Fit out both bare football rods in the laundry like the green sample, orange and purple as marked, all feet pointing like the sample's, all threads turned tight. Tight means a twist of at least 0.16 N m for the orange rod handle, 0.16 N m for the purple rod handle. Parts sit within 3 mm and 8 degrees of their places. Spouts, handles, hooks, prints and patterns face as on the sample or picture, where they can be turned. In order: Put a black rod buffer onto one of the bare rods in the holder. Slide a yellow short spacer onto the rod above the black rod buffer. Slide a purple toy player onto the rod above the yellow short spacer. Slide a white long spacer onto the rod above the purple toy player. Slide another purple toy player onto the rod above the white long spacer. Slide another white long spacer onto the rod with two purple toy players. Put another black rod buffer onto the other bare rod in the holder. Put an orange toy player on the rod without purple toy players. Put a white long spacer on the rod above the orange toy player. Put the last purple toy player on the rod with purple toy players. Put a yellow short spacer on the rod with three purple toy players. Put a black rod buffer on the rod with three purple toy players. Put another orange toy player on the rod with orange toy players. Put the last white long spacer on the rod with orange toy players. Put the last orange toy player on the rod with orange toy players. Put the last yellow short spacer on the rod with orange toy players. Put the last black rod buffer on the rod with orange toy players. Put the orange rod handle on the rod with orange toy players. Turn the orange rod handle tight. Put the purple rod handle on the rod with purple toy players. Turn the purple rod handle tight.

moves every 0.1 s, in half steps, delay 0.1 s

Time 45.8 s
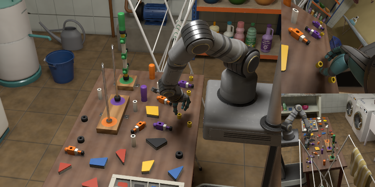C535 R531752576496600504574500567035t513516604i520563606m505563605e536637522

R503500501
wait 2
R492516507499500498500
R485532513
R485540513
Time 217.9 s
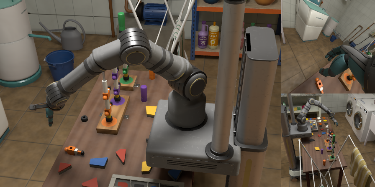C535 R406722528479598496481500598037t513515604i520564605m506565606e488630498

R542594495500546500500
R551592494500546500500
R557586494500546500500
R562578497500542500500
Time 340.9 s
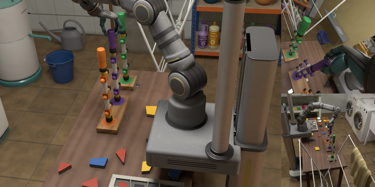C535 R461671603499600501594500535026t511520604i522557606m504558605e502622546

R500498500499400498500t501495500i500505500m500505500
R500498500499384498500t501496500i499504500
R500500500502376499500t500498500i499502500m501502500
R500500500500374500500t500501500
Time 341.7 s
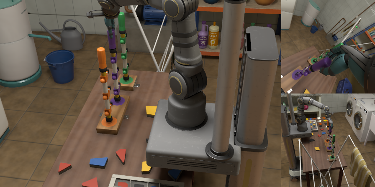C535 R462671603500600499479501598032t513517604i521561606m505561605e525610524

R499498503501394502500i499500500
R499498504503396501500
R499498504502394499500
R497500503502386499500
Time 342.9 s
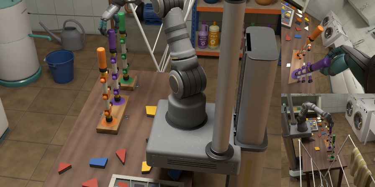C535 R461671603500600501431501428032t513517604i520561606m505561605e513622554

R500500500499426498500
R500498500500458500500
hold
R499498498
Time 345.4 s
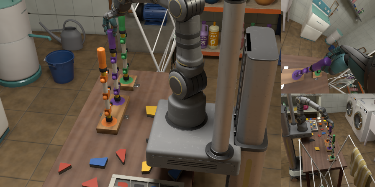C535 R462671603500600499450500586021t511523604i521556606m504556605e527610523

R497500503502614499500t505526490
R497500503502622499500t505527489
R497500503502628499500
R497500505502630499500
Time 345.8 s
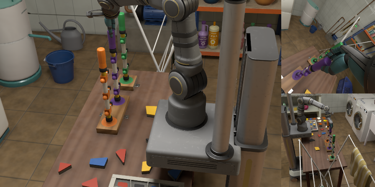C535 R462671603499600500520500598021t512523604i521556606m504556605e520611529

R499500504499632498500
R499500504499632498500
R499500504499628498500t505529488i497483494m501487494e417558580
R499500504499608498500
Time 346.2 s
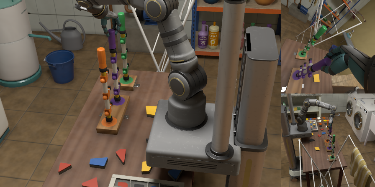C535 R461671603499600501578501562021t511523604i521556605m504556605e510616538

R501500504499582498500
R501500502499546498500
hold
R501500502498506501500
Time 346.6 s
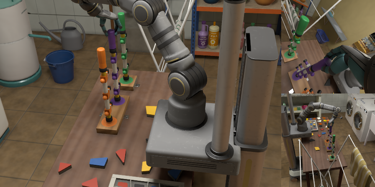C535 R461671603500600501598500521021t511523604i521556605m506556605e500625548

Rt507529488i497483494m499486494
hold
Rt505521493i497488496m500490496
Rt501506498i499496499m501497499
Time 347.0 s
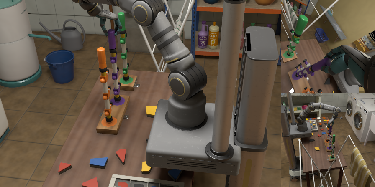C535 R461671603500600500598500520021t512522604i521556605m505556605e499625548

R501498504500496500500t499500500i500501500m501501500
R499498504500486500500t499499500i500501500m500502500
R499500503500470500500t500499500i500502500m500503500
R500500500500444500500t501499500i500503500m500503500
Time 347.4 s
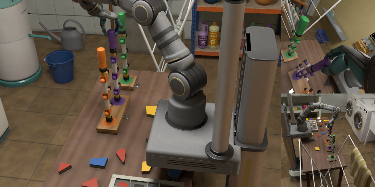C535 R461671603500600500597500525026t510520604i521558606m505558605e500624548

R500500500500420500500t501496500i500504500m500505500
R500498500502398499500t502496500
R500498500502384499500m500501500
R500498500502378499500t501500500m500499500
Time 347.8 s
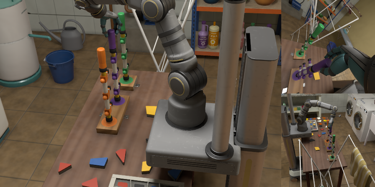C535 R461671603499600501566500575034t512516604i521561606m505563605e511615538

R499498498499376498500
R499500498499374498500
R500500500500376500500t500501500
R500500500501382502500
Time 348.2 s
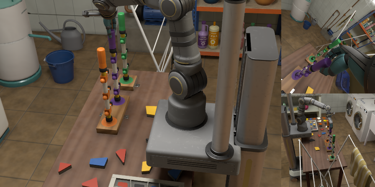C535 R462671603501600500495500600032t512517604i521562606m505562605e523611526

R499498503501390502500
R499498504500394500500
R499498504502396499500
R499498504502392499500
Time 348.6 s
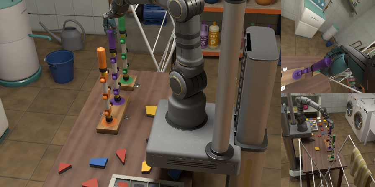C535 R462671603501600499435501576032t513517604i521562606m505562605e527610524

R497498503501384502500
R494498502501378502500
R494498502501374502500
R496498501501374502500
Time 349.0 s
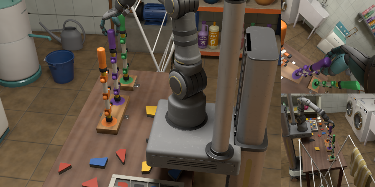C535 R462671603501600500401501514032t513517604i521562606m505562605e522612533

R498500501500372500500e461538601
R498500501500372500500
R500500500500374500500
R500500500498382501500
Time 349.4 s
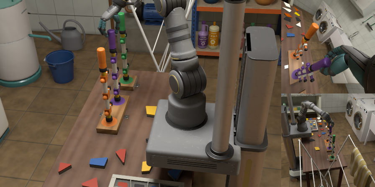C535 R461671603500600501420501440032t513517604i521562606m505562605e515620551

R500502500498402501500
R500500500499428498500
R500500500499462498500
R499498498500484500500
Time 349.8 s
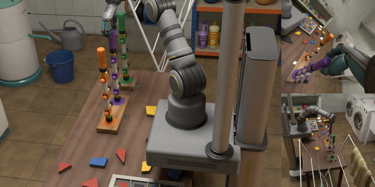C535 R462671603500600501458500409032t513517604i521562606m505562605e509629561

hold
R499500498500500500500
hold
Rt500504500i499494500m500496500
R500500500500502500500t500505500m500495500
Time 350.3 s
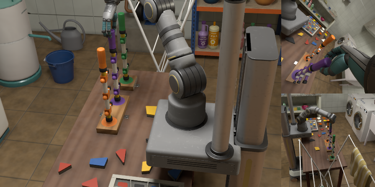C535 R461671603500600500459500409031t513518604i520561606m505561605e509629561

R500500500500504500500i500494500
R500498500500510500500t500504500i500499499
R499498503500520500500t501511497i499493498m500495498
R499500503500538500500t503525491i498486495m500488495
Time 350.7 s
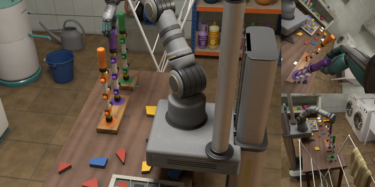C535 R461671603500600500456500410025t512520605i520558606m505558605e509628560

R500500500500560500500t505536482i497479492m499482491
R500498500500590500500i497478492m499482492
R499498498500614500500t504535483m499482492
R497498499500626500500
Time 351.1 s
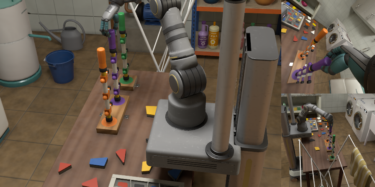C535 R462671603500600500423500436021t513523604i521557605m505557605e513622554

R497498499500630500500
R498498501500630500500
R498500501501628502500
R498500501501624502500t506534483i496481493
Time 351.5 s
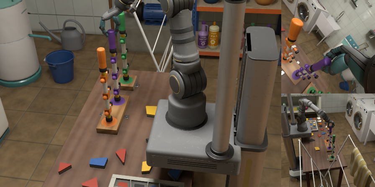C535 R462671603500600500402500520021t511523604i521556605m506557605e523612532

R500500500500618500500
R498500501500612500500t506533484m499483492
R498500501500606500500
R498500501500606500500
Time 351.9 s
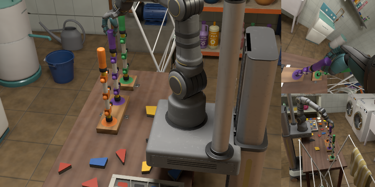C535 R462671603500600500438500579021t512523604i520557605m505557605e527610523

R497500503502608499500t506532485m499483493
R497500503502614499500
R497500503502622499500
R499500504502628499500m500484493
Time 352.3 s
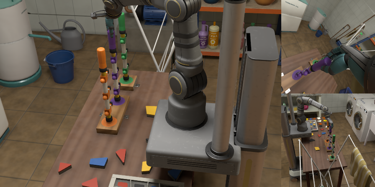C535 R462671603500600500492500600021t513523604i520557605m504556605e525610524

R499500504502632499500
R499500504500632500500
R499500504500632500500
R499500504499626498500
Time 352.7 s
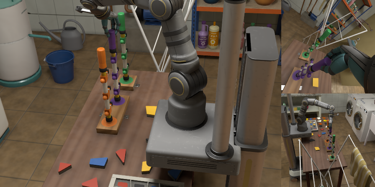C535 R461671603499600501573501568021t513523604i520556605m504556605e509616539

R499500504499606498500e433558566
R499500504499578498500
R501500504498544501500t504532485i497481493m501485493
hold
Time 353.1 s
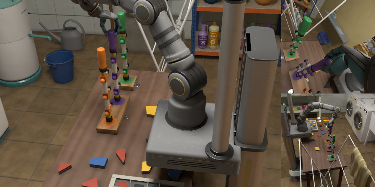C535 R461671603500600501597500523021t512523604i520556605m504556605e500624548

hold
hold
R501498502499500498500t503523492i499487496m500490496
R501498502499496498500t501506499i500497499m500497499
R501500502499488498500t500499500i500501500m500501500
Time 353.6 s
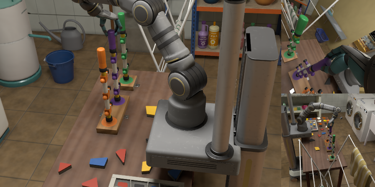C535 R461671603500600501598500520022t512522604i519556605m505556605e500625548

R501500502500474500500t500499500i500502500m500502500
R501500502500448500500t500499500i499502500m500502500
R501500502500422500500t500499500i500502500m500503500
R500498500499398498500t500497499i500503500m500504500
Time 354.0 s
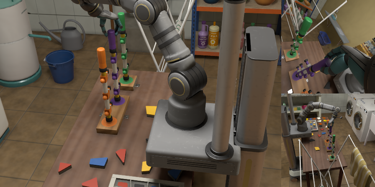C535 R461671603500600501592500540027t512519605i519559605m505559605e504620544

R500498500499384498500t500497499i500502500m500502500
R500498500500376500500
R499498498500374500500t500498500
R499500498500372500500t500500501
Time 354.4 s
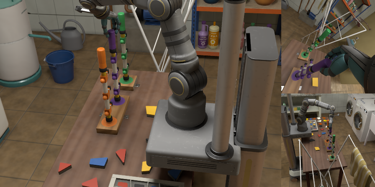C535 R461671603500600500552500585032t512517604i519561605m505561605e514614535

R500500500500374500500i501500500
R499500503500380500500m501500500
R499498503501388502500t501501500
R499498503503392501500
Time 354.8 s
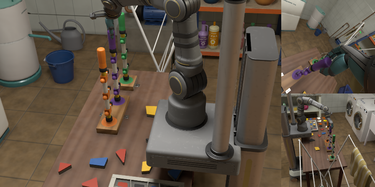C535 R462672602501600499469501595032t512516605i520561605m505561605e526610523

R499498504503394501500
R499498504502390499500
R497498503500384500500
R496498501500376500500
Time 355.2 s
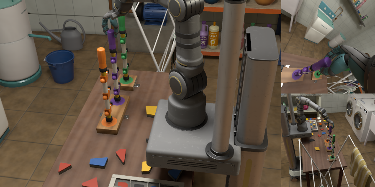C535 R462671603501600500418501557031t513517604i520561605m506561605e526611527

R496498501501372502500
R496498501501370502500
R496500501501372502500e460540603
R498500501500372500500
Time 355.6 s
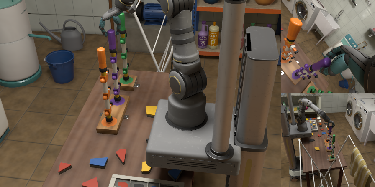C535 R462671603500600501401500483031t513517604i520561605m506561605e518615542

R500502500500372500500
R500500500497378499500
R500500500497398499500
R500500500499426498500
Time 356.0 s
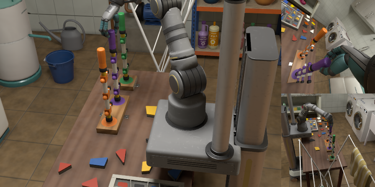C535 R461671603500600501441501419031t513517604i520561605m506561605e511626559

R500500500500458500500
hold
hold
hold
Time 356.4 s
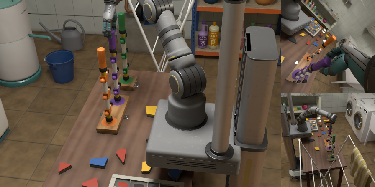C535 R462671603500600501464500407031t513517604i520561605m506561605e508630562

Rt500504500i500496500m500496500
R499500498500504500500t500505500i500495500m500495500
R499498498500508500500i500494500
R500498500500516500500t500504500i500500499m500501500
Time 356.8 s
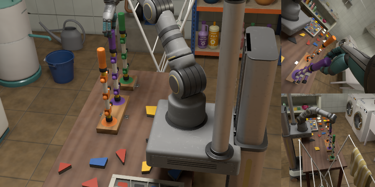C535 R461671603500600500462500408026t513520605i520558606m506558605e508629561

R501500502500532500500t501507499i499496499m500497499
R500500500500552500500t502522493i498489497m499489496
R498498501500582500500t504534485i497481494m499482492
R498498501500610500500t504536482i497479492m499481491
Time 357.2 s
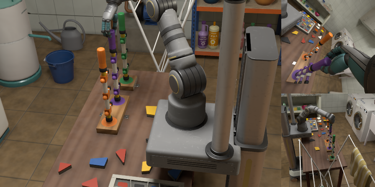C535 R462671603500600500443500418022t513522604i520557605m505557605e511626559

R500498500500626500500i497478492m499481491
R500498500501632502500t504536482
R498498501501632502500
R498500501501632502500
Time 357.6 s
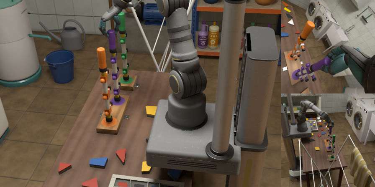C535 R462671603500600500400500490021t513523604i518557605m504556605e521614539

R499500503500628500500
R499500503500624500500
R499500503500616500500t503535482i499479492m500482492
R498500501501608502500
